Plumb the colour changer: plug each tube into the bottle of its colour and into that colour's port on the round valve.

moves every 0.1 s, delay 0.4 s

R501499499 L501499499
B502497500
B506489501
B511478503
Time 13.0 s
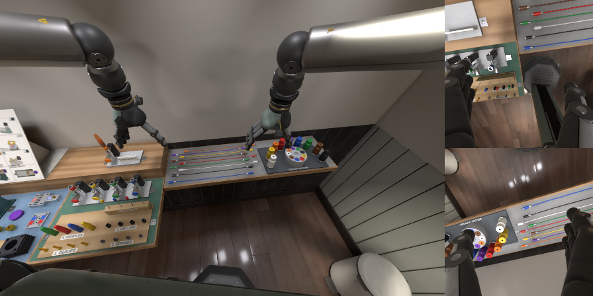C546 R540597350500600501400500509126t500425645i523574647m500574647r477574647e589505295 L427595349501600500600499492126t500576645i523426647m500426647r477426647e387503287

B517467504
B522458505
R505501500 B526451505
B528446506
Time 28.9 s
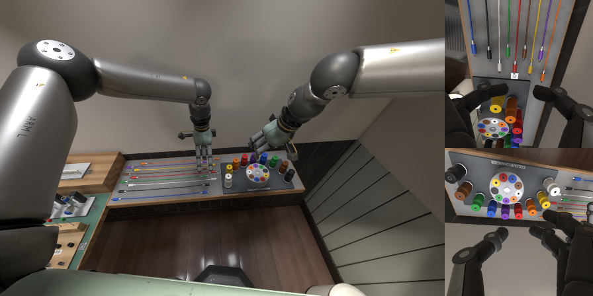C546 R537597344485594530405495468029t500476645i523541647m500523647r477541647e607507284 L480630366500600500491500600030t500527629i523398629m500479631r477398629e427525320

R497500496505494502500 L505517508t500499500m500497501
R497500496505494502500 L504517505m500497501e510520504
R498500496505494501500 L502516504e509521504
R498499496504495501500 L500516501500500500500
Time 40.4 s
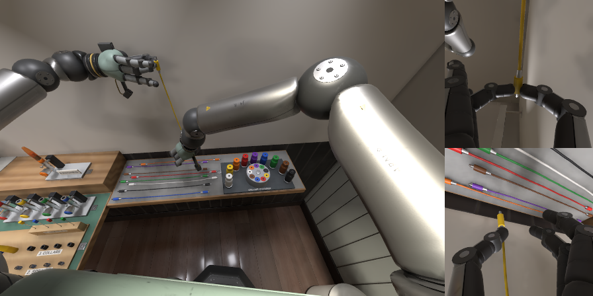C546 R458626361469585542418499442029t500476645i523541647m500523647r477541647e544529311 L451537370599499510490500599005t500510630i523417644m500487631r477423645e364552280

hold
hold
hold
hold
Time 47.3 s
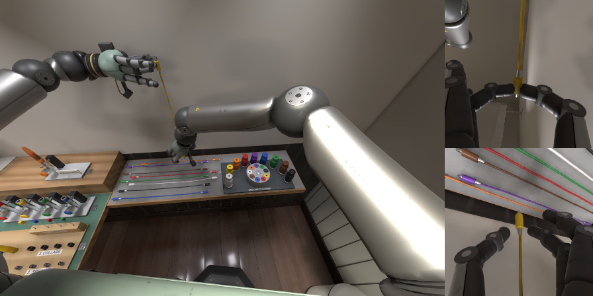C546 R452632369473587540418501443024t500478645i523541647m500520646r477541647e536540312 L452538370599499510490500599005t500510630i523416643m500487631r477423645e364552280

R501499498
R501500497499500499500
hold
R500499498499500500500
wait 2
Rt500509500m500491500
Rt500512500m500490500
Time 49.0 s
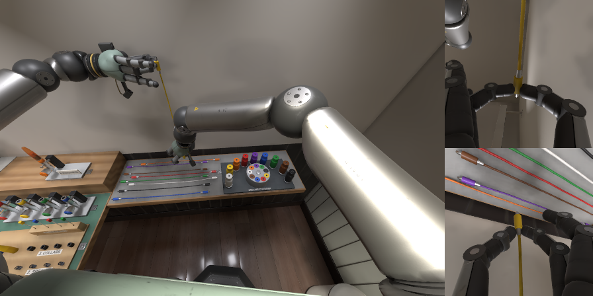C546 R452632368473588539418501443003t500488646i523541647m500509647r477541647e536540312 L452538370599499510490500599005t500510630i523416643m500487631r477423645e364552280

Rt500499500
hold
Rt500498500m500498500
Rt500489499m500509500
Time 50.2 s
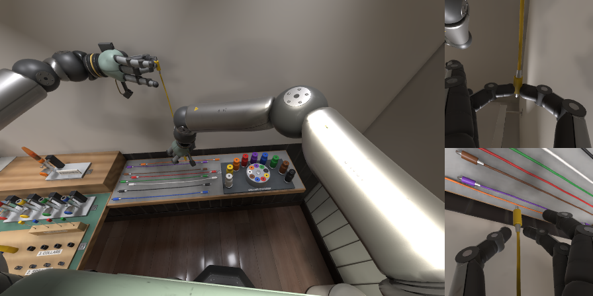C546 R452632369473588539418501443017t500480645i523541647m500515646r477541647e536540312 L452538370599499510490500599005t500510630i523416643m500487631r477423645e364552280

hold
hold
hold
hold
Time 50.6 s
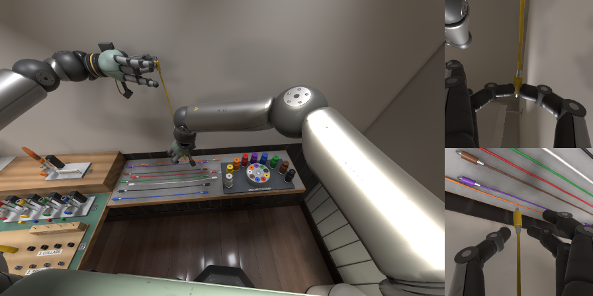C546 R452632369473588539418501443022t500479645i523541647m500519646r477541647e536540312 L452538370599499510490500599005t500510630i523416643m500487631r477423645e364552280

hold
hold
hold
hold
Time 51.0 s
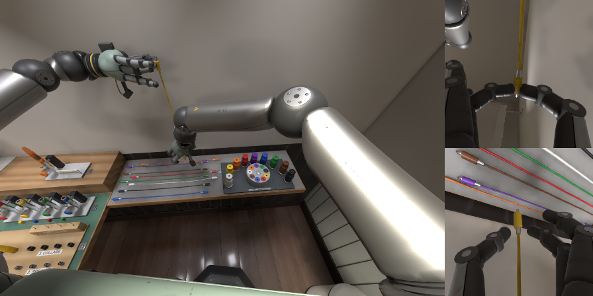C546 R452632369473588539418501443022t500479645i523541647m500519646r477541647e536540312 L452538370599499510490500599005t500510630i523416643m500487631r477423645e364552280

hold
hold
hold
hold
hold
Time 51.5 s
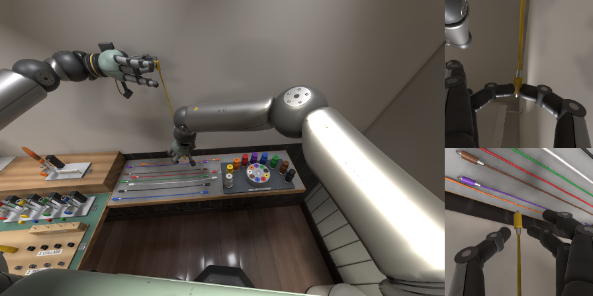C546 R452632369473588539418501443022t500479645i523541647m500519646r477541647e536540312 L452538370599499510490500599005t500510630i523416643m500487631r477423645e364552280

hold
hold
R503498497501500501500
R504498495502500501500
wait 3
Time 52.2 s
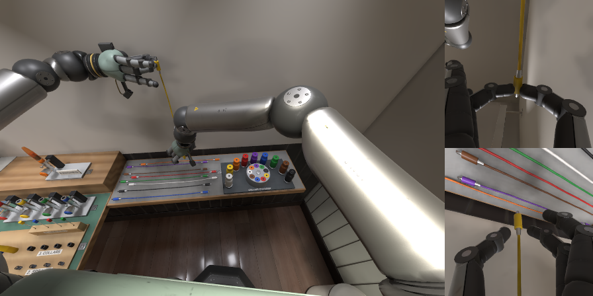C546 R452632368473588539418501443022t500479645i523541647m500519646r477541647e536540312 L452538370599499510490500599005t500510630i523416643m500487631r477423645e364552280

hold
hold
Rt500511500m500490500
hold
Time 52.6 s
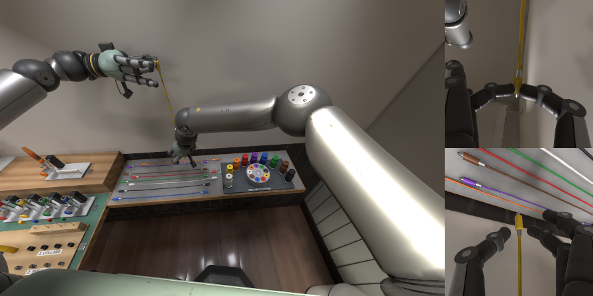C546 R453631368473587540418501443022t500479645i523541647m500519646r477541647e537540312 L452538370599499510490500599005t500510630i523416643m500487631r477423645e364552280

Rm500490499
Rt500505500m500493499
Rt500504500m500492498
Rt500506500m500489497
Rt500508499m500487496
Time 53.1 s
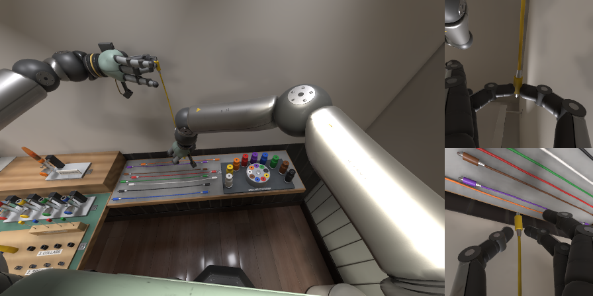C546 R453632368473587540418501443015t500483645i523541647m500515647r477541647e537540312 L452538370599499510490500599005t500510630i523416643m500487631r477423645e364552280

Rt500510498m500486495
Rt500511496m500484493
Rt500512494
hold
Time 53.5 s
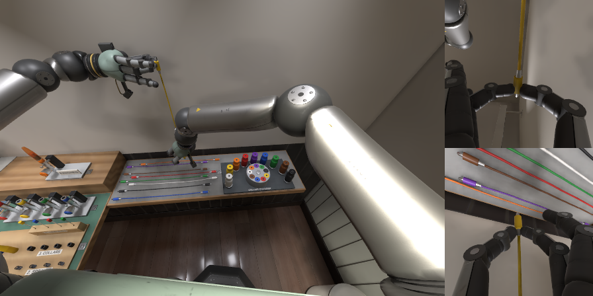C546 R453632368473587540418501443004t500488646i523541647m500509647r477541647e537540312 L452538370599499510490500599005t500510630i523416643m500487631r477423645e364552280

hold
hold
hold
Rt500485499m500508499
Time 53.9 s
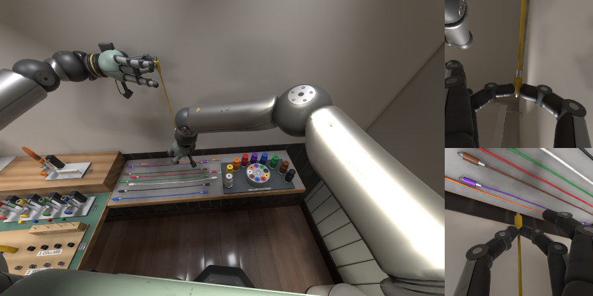C546 R453631368473587540418501443001t500490646i523541647m500508647r477541647e537540312 L452538370599499510490500599005t500510630i523416643m500487631r477423645e364552280

Rt500488498
Rt500489497m500508499
Rt500490499m500510500
Rt500496501m500506501
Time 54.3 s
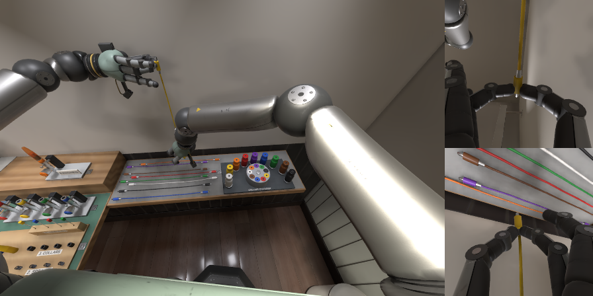C546 R453631368473587540418501443000t500490646i523541647m500508647r477541647e537540312 L452538370599499510490500599005t500510630i523416643m500487631r477423645e364552280

Rt500500502m500503501
hold
hold
Rt500502500
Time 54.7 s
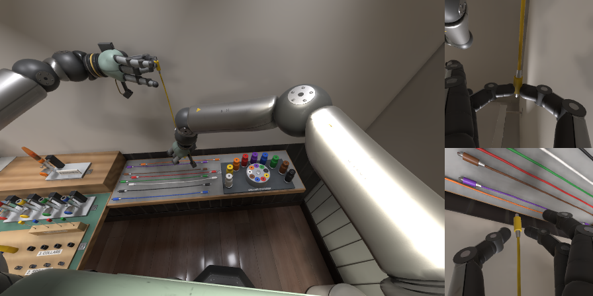C546 R453632368473587540418501443018t500479643i523541647m500515646r477541647e537540312 L452537370599499510490500599005t500510630i523416643m500487631r477423645e364552280

hold
hold
hold
hold
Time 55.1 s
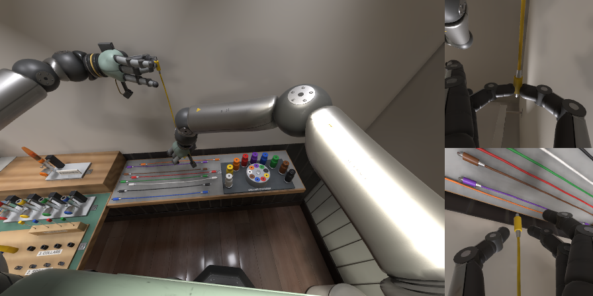C546 R453632368473587540418501443024t500478645i523541647m500520647r477541647e537540312 L452538370599499510490500599005t500510630i523416643m500487631r477423645e364552280

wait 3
R499499502
R498500505500499500500
R499500503
R500499500500500500500
hold
hold
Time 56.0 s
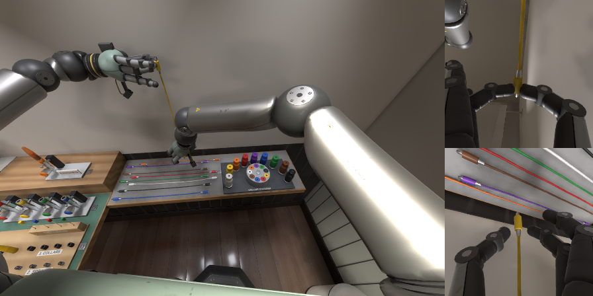C546 R452632369473587540418501442023t500479645i523541647m500520647r477541647e537540312 L452538370599499510490500599005t500510630i523415643m500487631r477423645e364552280

Rt500509500m500491500
Rt500512500m500489499
Rm500489499 Lm500514492
Rm500492499
Rt500505499m500492498
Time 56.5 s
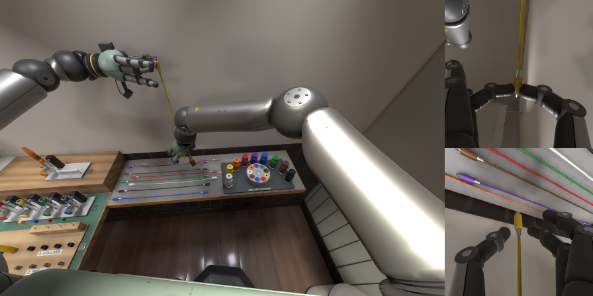C546 R452632369473588540418501442023t500479645i523541647m500520647r477541647e536541312 L452538370599499510490500599005t500510630i523415643m500487631r477423645e364552280

Rt500506498m500489496
Rt500508498m500487495
Rt500504499m500495498
Rt500501500m500499500
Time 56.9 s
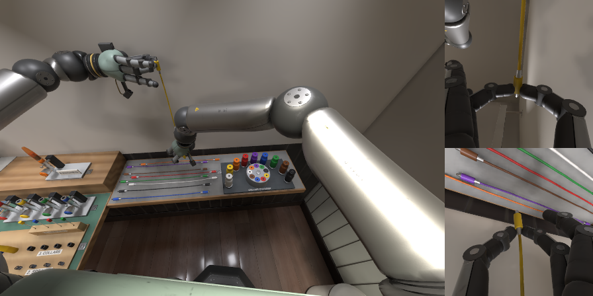C546 R452632369473588540418501442005t500488646i523541647m500511647r477541647e536540312 L452538370599499510490500599005t500510630i523415643m500487631r477423645e364552280

Rt500500499m500501500
hold
Rt500500499
hold
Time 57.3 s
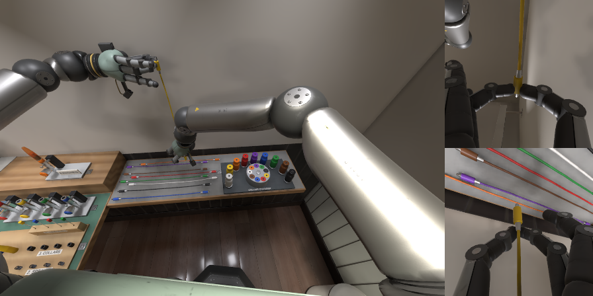C546 R452632369473588540418501442000t500491645i523541647m500505645r477541647e536540312 L452538370599499510490500599005t500510630i523415643m500487631r477423645e364552280

Rt500495500m500505501
Rt500489500m500510500
Rm500510500
Rm500509500
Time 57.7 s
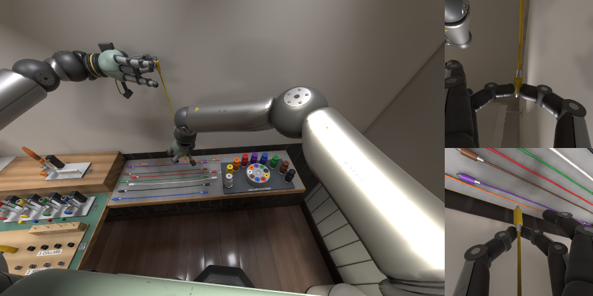C546 R452632369473588540418501442000t500490645i523541647m500506646r477541647e536540312 L452538370599499510490500599005t500510630i523415643m500487631r477423645e364552280

Rm500506501
hold
hold
hold
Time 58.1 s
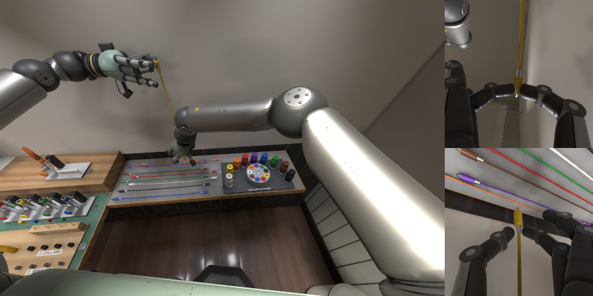C546 R452632369473588540418501442013t500483645i523541647m500514646r477541647e536540312 L452538370599499510490500599005t500510630i523415643m500487631r477423645e364552280

hold
hold
hold
hold
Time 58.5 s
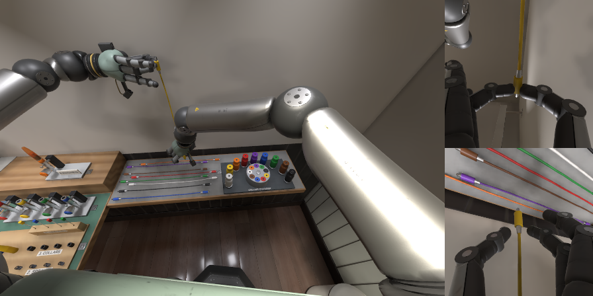C546 R452632369473588540418501442022t500479645i523541647m500519647r477541647e536540312 L452538370599499510490500599005t500510630i523415643m500487631r477423645e364552280

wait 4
R502499497
R503499495
R503499496500501500500
hold
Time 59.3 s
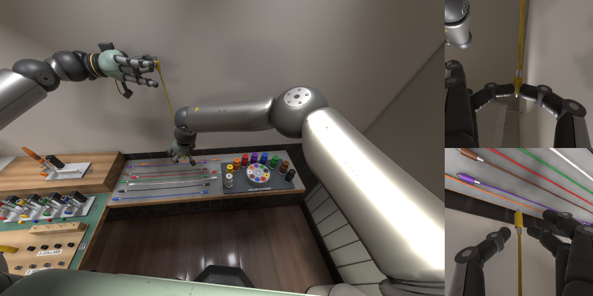C546 R452632369473588540418501442022t500479645i523541647m500519647r477541647e536540312 L452538370599499510490500599005t500510630i523415643m500487631r477423645e364552280

hold
hold
hold
Rt500508500m500491500
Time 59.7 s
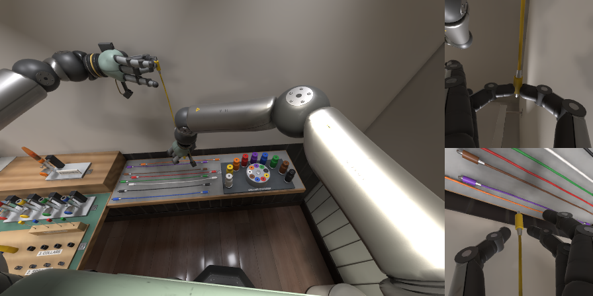C546 R453632369473588540418501443022t500479645i523541647m500519647r477541647e537540312 L452538370599499510490500599005t500510630i523415643m500487631r477423645e364552280

Rt500511500m500490499
Rm500489499
Rm500492499
Rt500506500m500491498
Rt500509499m500487496
Rt500511498m500485494
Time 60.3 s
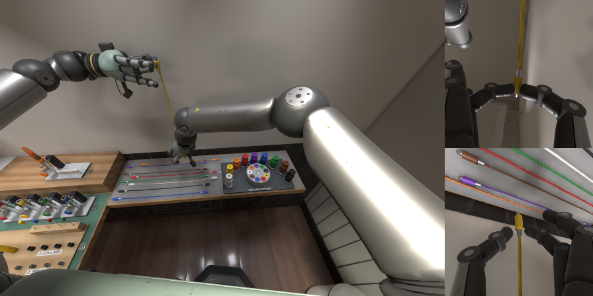C546 R453632368473588540418501443016t500482645i523541647m500516647r477541647e537540312 L452538370599499510490500599005t500510630i523415643m500487631r477423645e364552280

Rt500513497m500484493
Rt500513495m500484492 Lt500489492m500517489
Rt500513493 Lt500487491m500520487
Lt500486490m500522485
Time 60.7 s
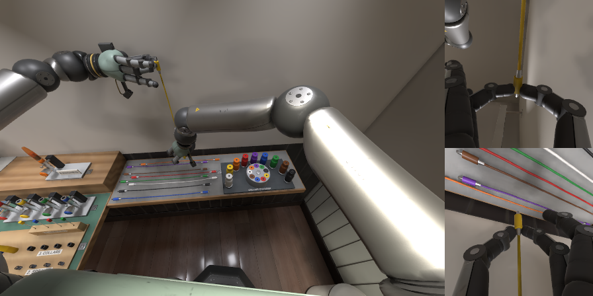C546 R453632368473588540418501443004t500488646i523541647m500510647r477541647e537540312 L452538370599499510490500599005t500510630i523415643m500487631r477423645e364552280

Lt500484488m500524483
Rt500489500m500509500 Lt500485489i500497498m500523484r500501500
Rt500485500m500508499 Lt500488491i500499499m500518488r500505502
Rt500486499m500508499 Lt500491494i500498499m500514492r500503501
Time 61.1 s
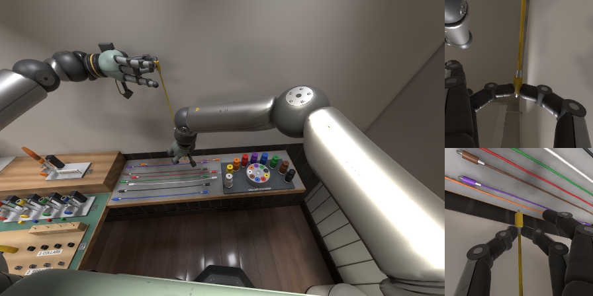C546 R453632368473588540418501443001t500491646i523541647m500510647r477541647e537540312 L452538370599499510490500599005t500510630i523415643m500487631r477423645e364552280

Rt500486500m500509500 Li500497498r500501500
Rt500495500m500504501 Li500495497r500498499
Rt500501500
Rm500499500
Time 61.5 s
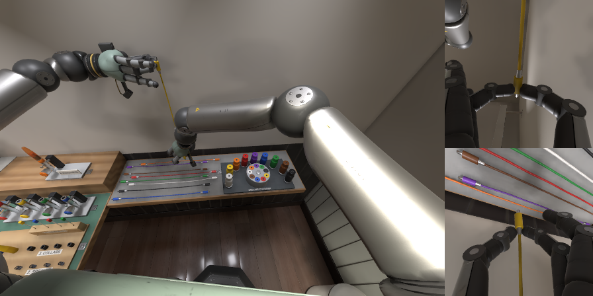C546 R453632368473588540418501443011t500485645i523541647m500514646r477541647e537540312 L452538370599499510490500599005t500510630i523416643m500487631r477424646e364552280

Rm500499500
hold
hold
hold
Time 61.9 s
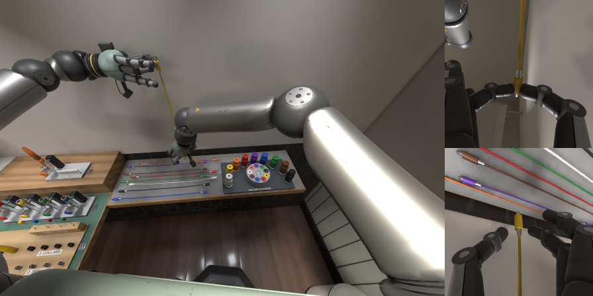C546 R453632368473588540418501443028t500475645i523541647m500521647r477541647e537540312 L452537370599499510490500599005t500510630i523415643m500487631r477425646e364552280

hold
hold
hold
hold
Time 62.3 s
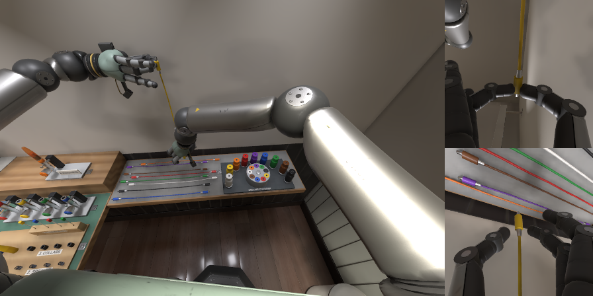C546 R453632368473588540418501443024t500478645i523541647m500520647r477541647e537540312 L452538370599499510490500599005t500510630i523412641m500487631r477424646e364552280

R500499499499499499500
R500499499498499499500
hold
R501499499
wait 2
Rt500508500m500492500
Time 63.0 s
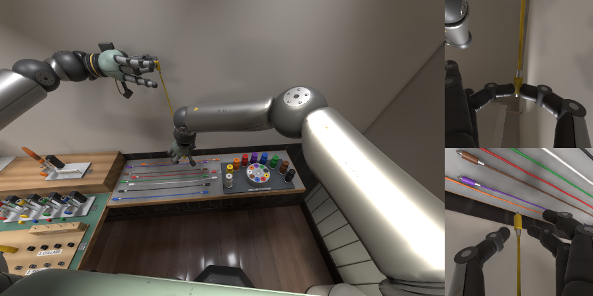C546 R452632368474588538419501442024t500478645i523541647m500520647r477541647e536540312 L452538370599499510490500599005t500510630i523412641m500487631r477424646e364552280

Rt500512500m500490499
Rm500489499
Rm500492499
Rt500506500m500491499
Rt500508499m500487497
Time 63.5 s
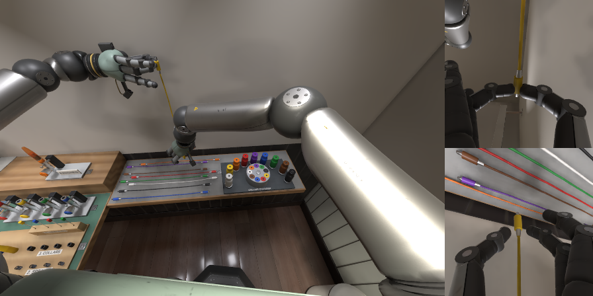C546 R452632369474589538419501442017t500481645i523541647m500516647r477541647e535540312 L452538370599499510490500599005t500510630i523412641m500487631r477424646e364552280

Rt500511498m500486495
Rt500513496m500483492
Rt500514494
Rt500507496m500491495 Li500499499r500498500
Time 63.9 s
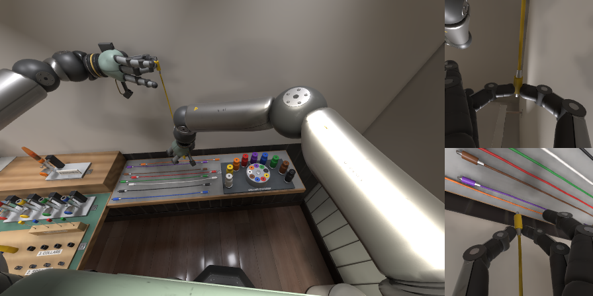C546 R452632369474589538418501442006t500487646i523541647m500511648r477541647e535540312 L452538370599499510490500599005t500510630i523412641m500487631r477424646e364552280

Rt500501498m500498498
Rt500499499m500499499
Rt500498500m500500499
Rt500492500m500507501
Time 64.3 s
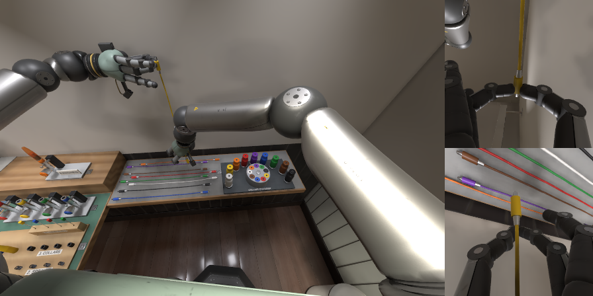C546 R452632369474589538418501442000t500493645i523541647m500505646r477541647e535540312 L452538370599499510490500599005t500510630i523412641m500487631r477424646e364552280

Rt500488500m500510501
Rm500511501
Rm500508501
hold
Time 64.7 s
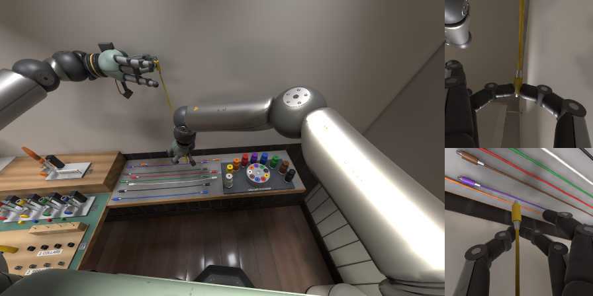C546 R452632369474589538418501442000t500490645i523541647m500507645r477541647e535540312 L452538370599499510490500599005t500510630i523416643m500487631r477422645e364552280

hold
hold
Rm500501500
hold
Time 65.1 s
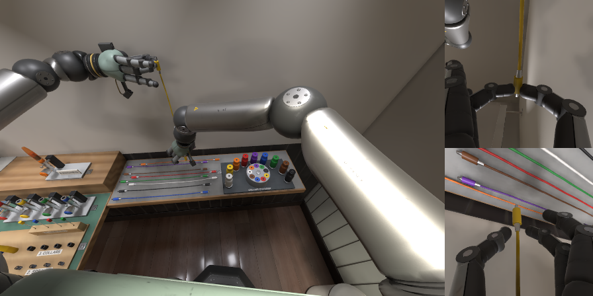C546 R452632369474589538418501442020t500480645i523541647m500518647r477541647e535540312 L452538370599499510490500599005t500510630i523416643m500487631r477422645e364552280

hold
hold
hold
hold
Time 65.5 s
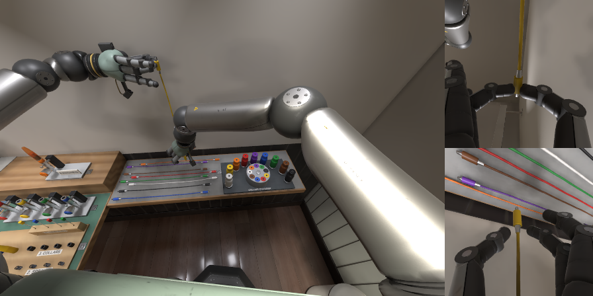C546 R452632369474589538418501442022t500479645i523541647m500519647r477541647e535540312 L452538370599499510490500599005t500510630i523416643m500487631r477422646e364552280

hold
hold
hold
hold
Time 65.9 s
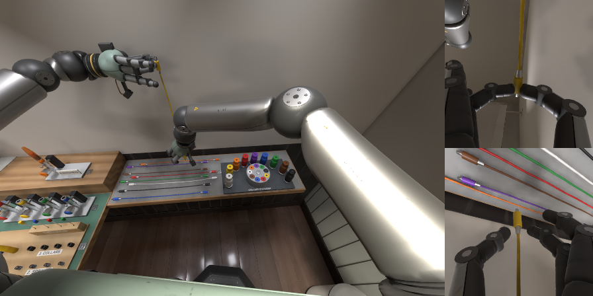C546 R452632369474589538418501442023t500479645i523541647m500519647r477541647e535540312 L452538370599499510490500599005t500510630i523416643m500487631r477422646e364552280

hold
hold
hold
hold
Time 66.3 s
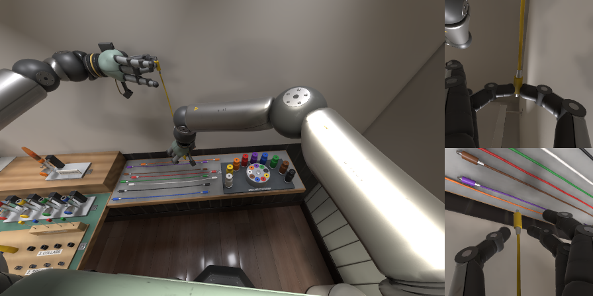C546 R452632369474589538418501442023t500479645i523541647m500519647r477541647e535540312 L452538370599499510490500599005t500510630i523416643m500487631r477422646e364552280

hold
hold
hold
hold
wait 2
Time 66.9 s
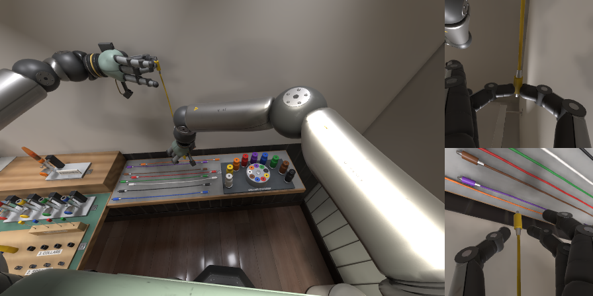C546 R452632369474589538418501442023t500479645i523541647m500519647r477541647e535540312 L452538370599499510490500599005t500510630i523416643m500487631r477422646e364552280

R502499498501501501500
R502499498502501501500
R502499498
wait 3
Rt500511500m500489499
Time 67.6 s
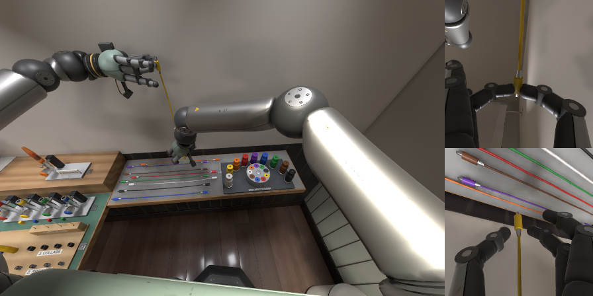C546 R453632368473588539418501443023t500479645i523541647m500519647r477541647e536540312 L452538370599499510490500599005t500510630i523416643m500487631r477422645e364552280

hold
Rt500510500m500489499
hold
Rt500507499m500491498
Rt500509498m500487496
Rt500512497m500485495
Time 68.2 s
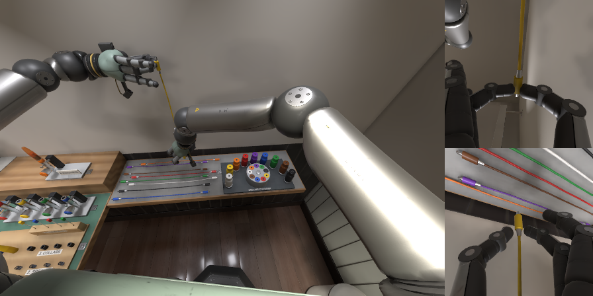C546 R453632368473588540418501443010t500485645i523541647m500513646r477541647e536540312 L452538370599499510490500599005t500510630i523416643m500487631r477422646e364552280

Rt500513495m500484492
Rt500509496 Lt500490493m500515491r500499499
Rt500501499m500497498 Lt500491493m500514491
Rt500499499m500499499 Lr500500499
